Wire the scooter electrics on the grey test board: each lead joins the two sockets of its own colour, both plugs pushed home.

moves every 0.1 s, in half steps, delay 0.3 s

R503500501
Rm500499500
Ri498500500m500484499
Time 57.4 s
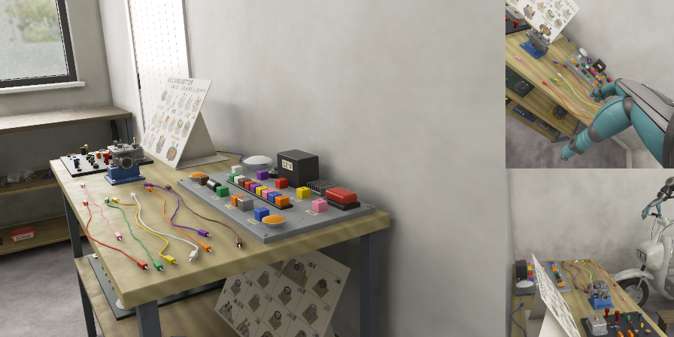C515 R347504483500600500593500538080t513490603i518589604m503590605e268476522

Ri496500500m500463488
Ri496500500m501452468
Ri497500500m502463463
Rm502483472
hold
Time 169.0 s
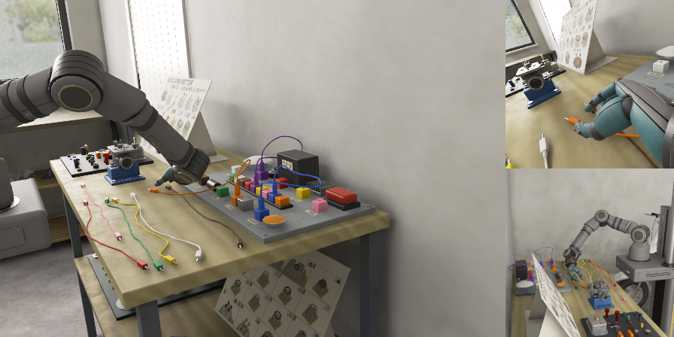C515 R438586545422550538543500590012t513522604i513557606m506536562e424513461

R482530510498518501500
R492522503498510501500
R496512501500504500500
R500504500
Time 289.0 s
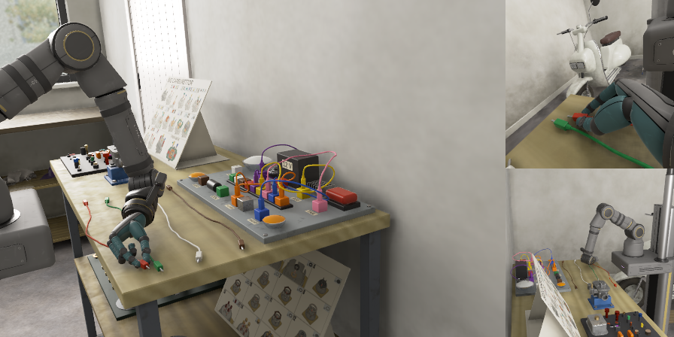C515 R446593442554550432422500438000t513530604i513547606m505536557e416498483

R509442514516516492500t500507498i501493498m500501499
R514436521523524488500
R520434527526528484500t501508498
R522438533528530484500
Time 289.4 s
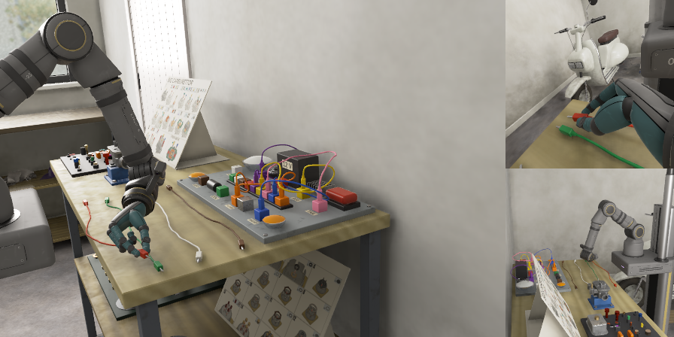C515 R447585444552552432419505442000t513529605i514547606m505537554e413491480

R524442538528530484500
R527446541528530484500
R528450545528530484500
R532454548528530484500
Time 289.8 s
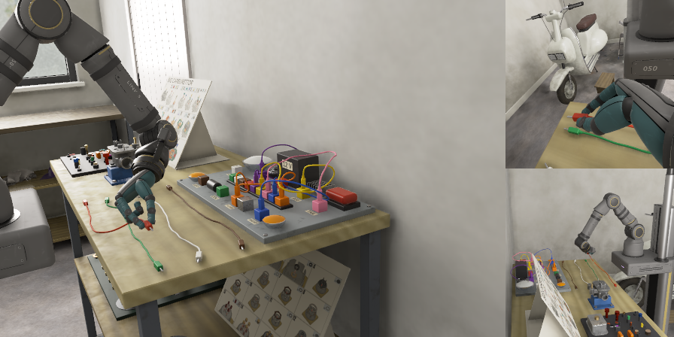C515 R450573450545560434411523460001t513529605i513548606m505537554e407482472

R532458550528530484500
R533462552528530484500
R534466554530528483500
R534470556530528483500
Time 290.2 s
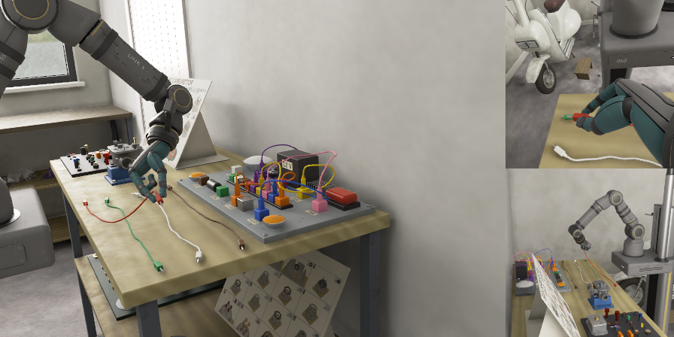C515 R456565459539567437409538484001t513529605i513548606m505537554e405479468

R534472556528530484500
R535476558528530484500
R535478558528530484500i501491497m500500501
R535480558530528483500i501492497
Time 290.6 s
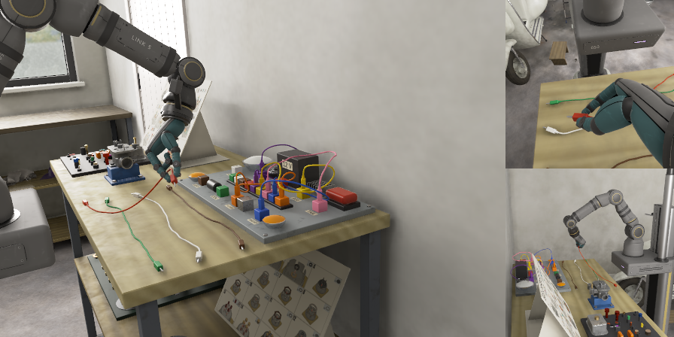C515 R462559470535575444413548510001t513529605i513548606m505537554e406479467

R536482560530528483500i501491497
R536486560530530483500i501492498
R536488560530530483500t501509497i501491497
R536492560530530483500t502510497i502489496m500500499
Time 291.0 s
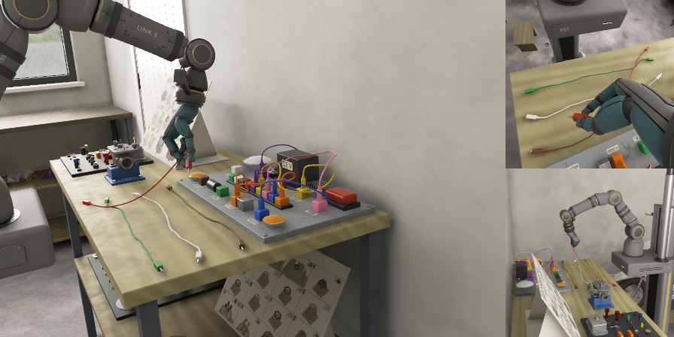C515 R468555482533581452423552536001t513529605i513548606m505537555e407480466

R536492560530528483500t502511496i502488495
R536496560528528484500t502513496i503487495m500500498
R536498560528530484500t501514495i502486495
R536502560530530483500t501515494i502485494
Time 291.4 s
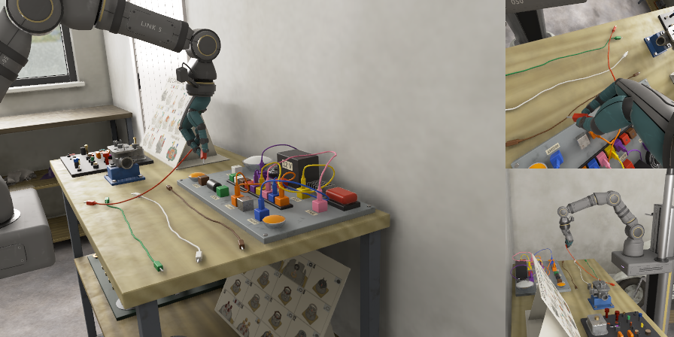C515 R475554494533586462438551559000t514529605i513547606m505538554e409481466

R534504560530530483500t502514495
R534508560530528483500t502514495
R534512560530528483500
R533516558530530483500
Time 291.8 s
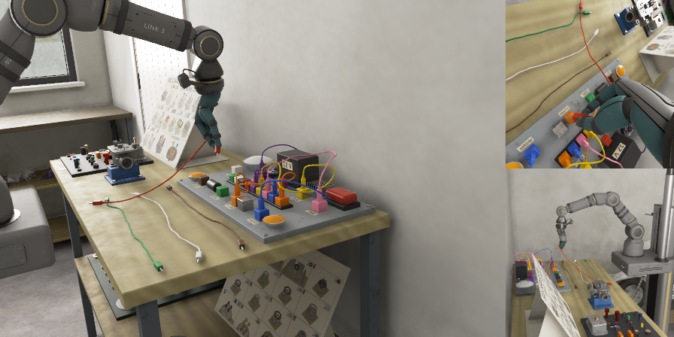C515 R481554506536589471456543579000t513530604i513547606m505537553e410482467

R532520556530530483500
R532522556530530483500
R532528555530528483500
R529536553529528481500
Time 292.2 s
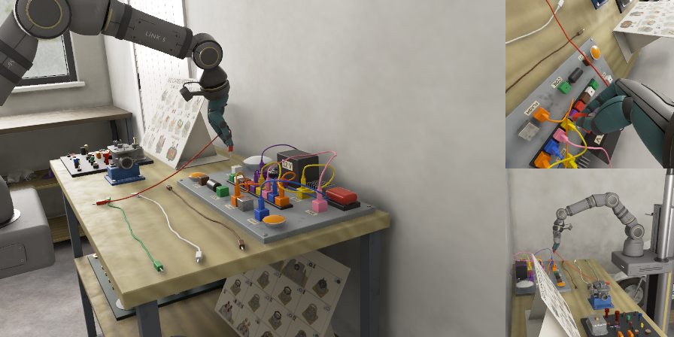C515 R487557518540589481477530593000t514530604i513547606m505537553e411483468

R527544548528530482500
R521550541528528484500
R516552528523524486500
R510552518518518490500
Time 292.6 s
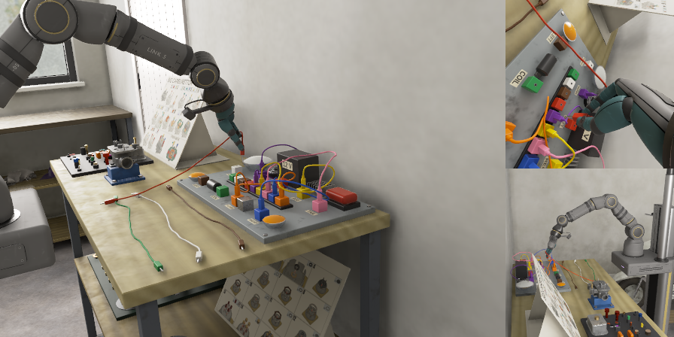C515 R493563528547588490498513599000t514530604i513547606m505537553e413485470

R505538509t500512496i502486495
R503526503t500508498i502490497
R500512500502500499500t500506498i502492497
Rt500507498m500500501
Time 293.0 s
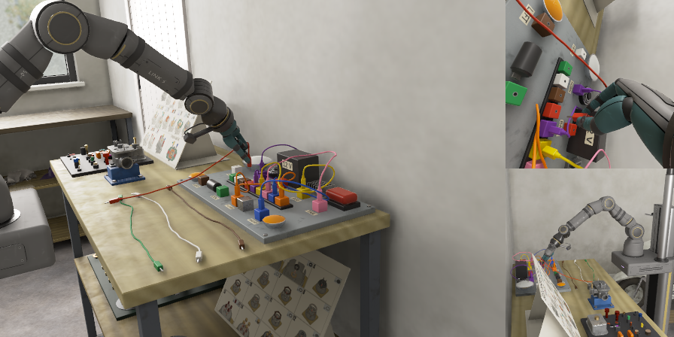C515 R496572533552585494511501599000t514530604i513547606m505537553e418490468

Ri501491497
Rm500500502
hold
hold
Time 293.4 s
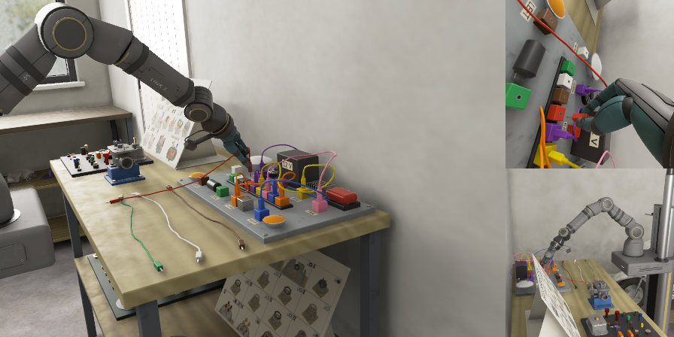C515 R496574533552585494511500599001t513529605i514547606m505537553e419490467

hold
hold
hold
hold
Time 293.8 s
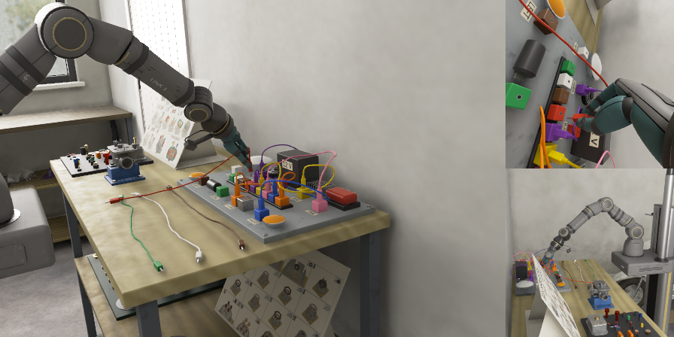C515 R496574533552585494511500599001t512529605i513547606m505537555e419490467

hold
hold
hold
hold
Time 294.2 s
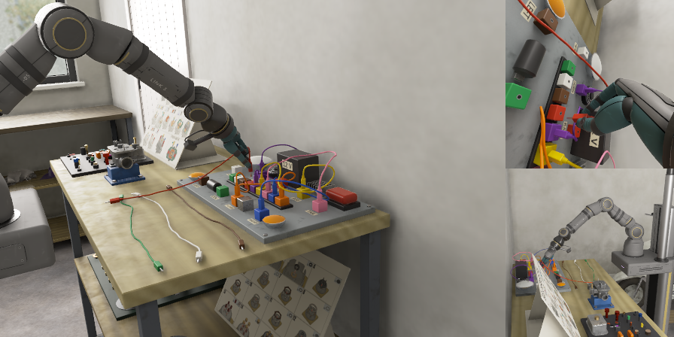C515 R496574533552585494511500599001t512529605i513547606m505537555e419490467

hold
hold
hold
hold
